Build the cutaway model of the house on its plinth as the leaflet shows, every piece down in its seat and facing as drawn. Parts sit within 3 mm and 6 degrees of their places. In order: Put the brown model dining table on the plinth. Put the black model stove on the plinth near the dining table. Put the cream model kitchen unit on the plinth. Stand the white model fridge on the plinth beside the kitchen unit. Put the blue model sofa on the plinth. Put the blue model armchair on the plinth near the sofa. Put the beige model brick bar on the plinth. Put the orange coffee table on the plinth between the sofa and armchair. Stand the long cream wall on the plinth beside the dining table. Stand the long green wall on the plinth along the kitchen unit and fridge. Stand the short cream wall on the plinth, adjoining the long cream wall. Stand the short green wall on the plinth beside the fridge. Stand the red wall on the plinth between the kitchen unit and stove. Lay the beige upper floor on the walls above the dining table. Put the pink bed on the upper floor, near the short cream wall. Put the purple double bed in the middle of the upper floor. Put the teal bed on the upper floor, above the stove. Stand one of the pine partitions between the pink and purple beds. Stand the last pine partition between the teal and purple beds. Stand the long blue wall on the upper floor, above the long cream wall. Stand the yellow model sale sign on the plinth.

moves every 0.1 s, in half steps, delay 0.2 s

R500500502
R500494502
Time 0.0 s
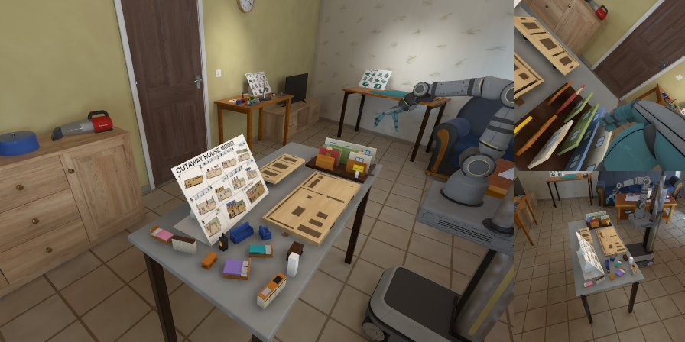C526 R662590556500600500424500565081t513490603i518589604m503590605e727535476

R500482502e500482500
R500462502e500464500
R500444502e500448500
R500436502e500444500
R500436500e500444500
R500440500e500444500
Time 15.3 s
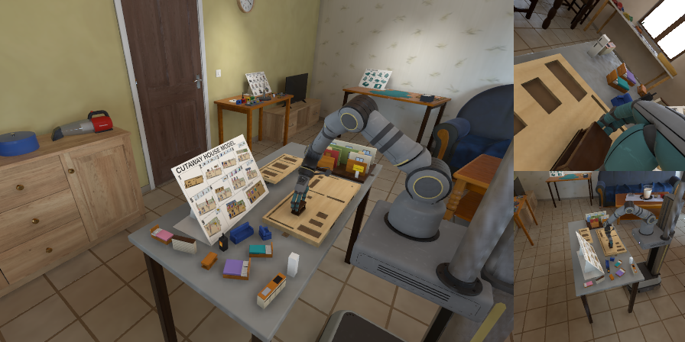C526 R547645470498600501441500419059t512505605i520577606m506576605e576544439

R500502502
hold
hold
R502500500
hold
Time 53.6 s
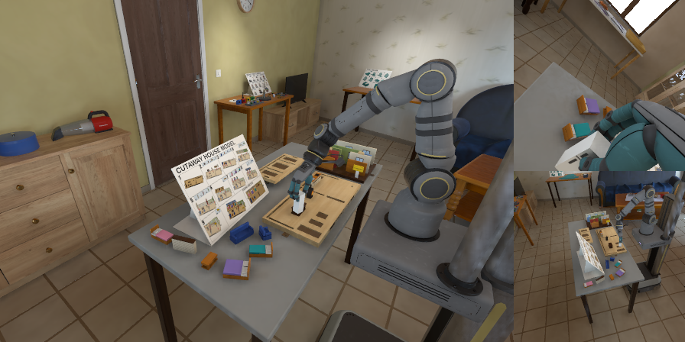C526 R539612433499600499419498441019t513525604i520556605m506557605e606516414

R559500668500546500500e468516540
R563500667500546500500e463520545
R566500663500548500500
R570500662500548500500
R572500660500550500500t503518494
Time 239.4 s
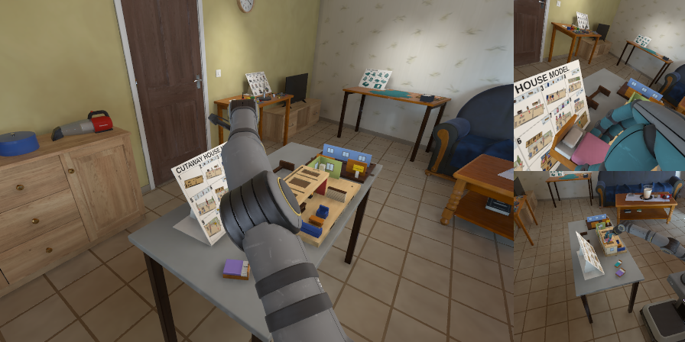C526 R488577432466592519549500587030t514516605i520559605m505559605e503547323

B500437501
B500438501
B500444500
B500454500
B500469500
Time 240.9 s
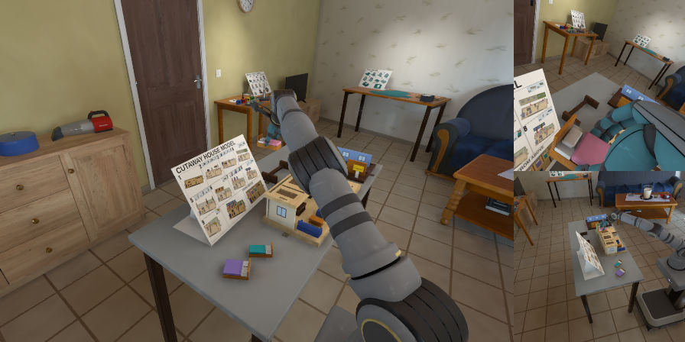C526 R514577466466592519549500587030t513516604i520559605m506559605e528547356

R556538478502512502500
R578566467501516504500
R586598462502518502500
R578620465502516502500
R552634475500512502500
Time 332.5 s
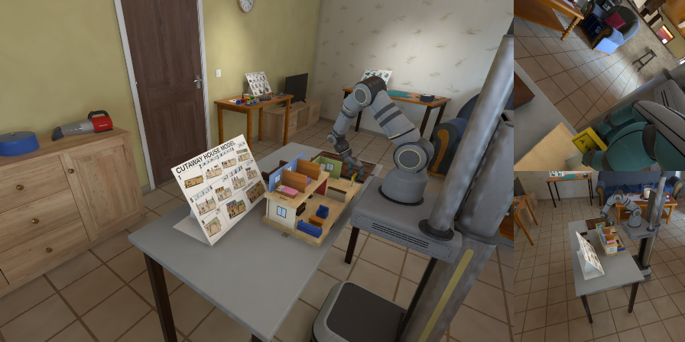C526 R621642522502600497584496445003t513532605i520548605m505547605e601536485

Rt500503499i500498499m500498499
Rt500499500i500501500m500501500
Rt500499500i500502500
Rt500498500i500502500m500502500
Rt500498500i500503500m500503500
Rt500494500i500506501m500506500
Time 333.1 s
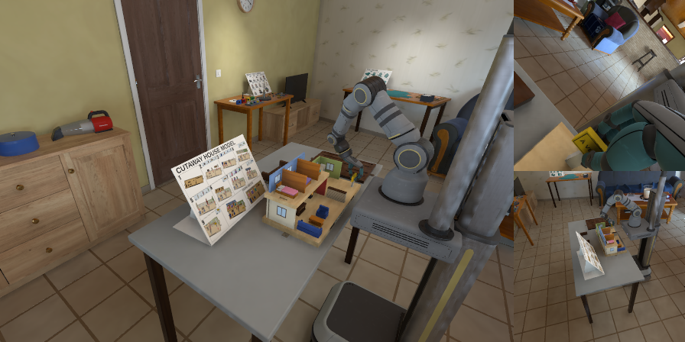C526 R621642522502600497584496445006t513530605i520550605m505549606e601536485

Ri500504501
Ri500502500
hold
hold
hold
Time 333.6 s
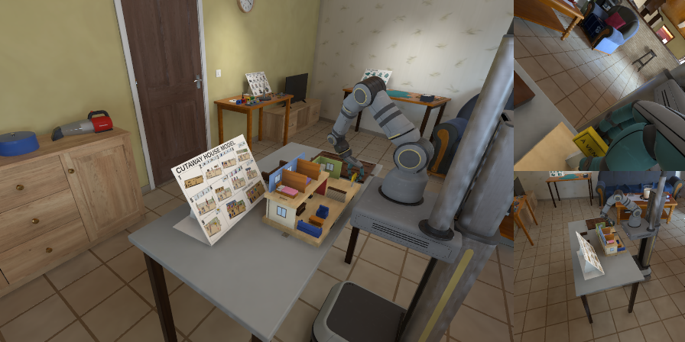C526 R621642522502600497584496445018t512524605i520555606m505555606e601536485

R500492502
R500482502
R500460500
R500440500
R500416500
R504398499t500498499i500502500m500502499e547448456
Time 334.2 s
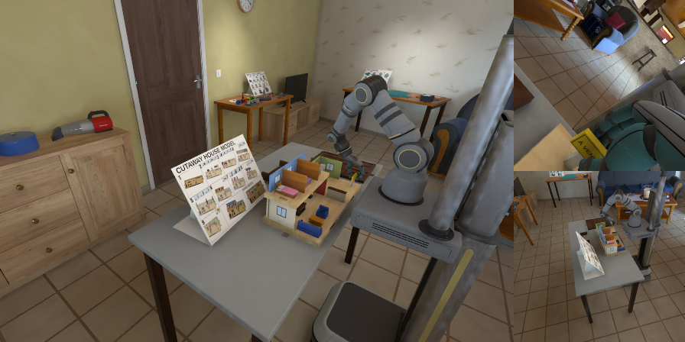C526 R621640522502600497584496445018t512524605i520555605m505555606e602535484

R516386490t500493499i500507500m500507499
R527384482t500487500i500513500m500513500
R529394480t500483500i500516500m500516500
R525410481t500482500i500518500m500518500
R516432488t500481500i500518500m500518500
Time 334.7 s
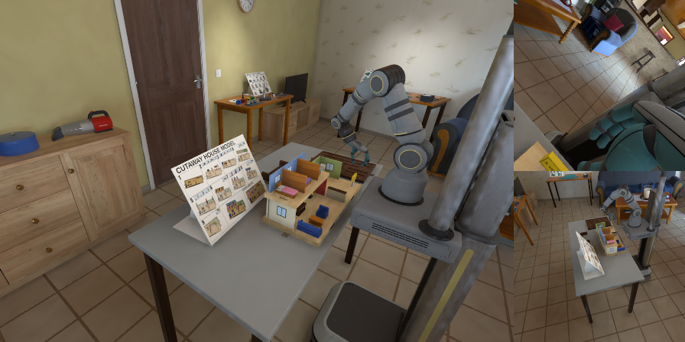C526 R622620521502600498584497446031t512518604i520561605m505561605e611524475

R509454495t500482499i500514500m500517500
R502476498
Ri500505499
R500496502
hold
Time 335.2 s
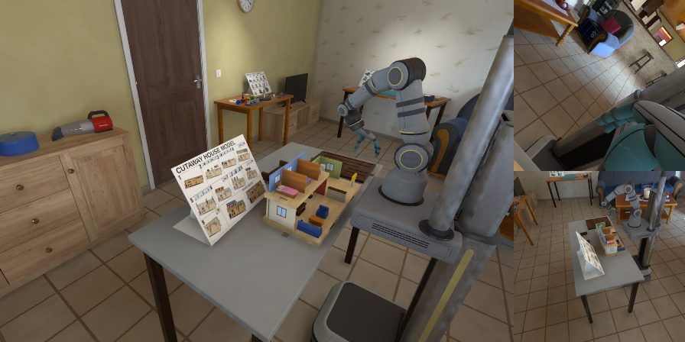C526 R626607518502600497584497446081t512491604i520586605m505588605e619519468

hold
hold
hold
hold
hold
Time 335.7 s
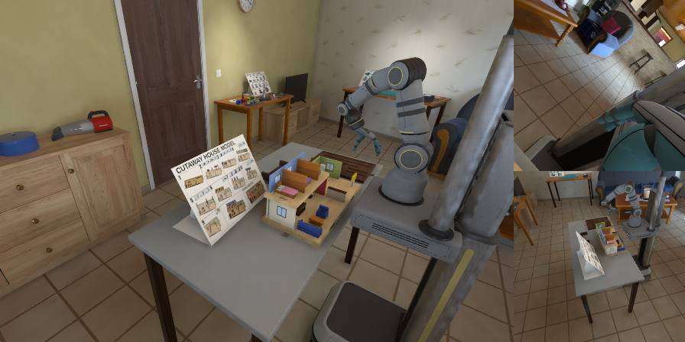C526 R626606518502600497584496445081t512489603i520589604m505589605e619519468

hold
hold
hold
hold
hold
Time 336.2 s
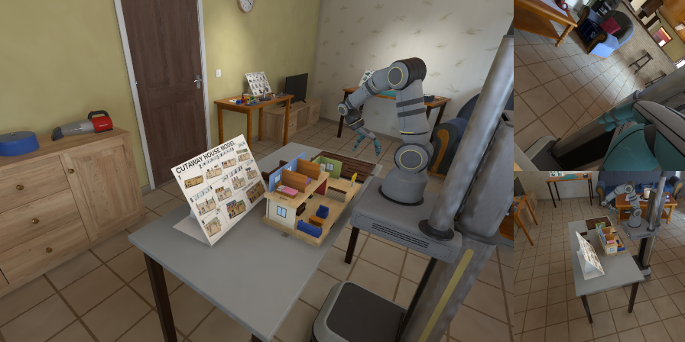C526 R626606518502600497584496445081t512489603i520589604m505589605e619519468

done
